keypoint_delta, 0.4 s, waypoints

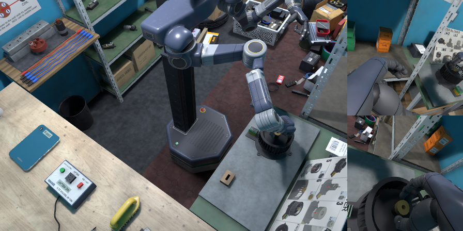R 343 1034 593, 0 100 -1, 88 0 47, 32, tips 15 23 124, 24 70 125, 7 71 125, -10 40 66, -21 39 60. L 480 904 1053, -50 57 -65, -79 -1 61, 80, tips 15 1 125, 24 -94 125, 6 -94 125, -10 -40 66, -21 -39 59. Base. Camera 2060, -8 82 57, 99 10 0

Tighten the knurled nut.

R499500500527501472472501530t500500500i500500500m500500500r500500499l500500500 L500500500t500500499m500500500r500500500l500500500 B500500500
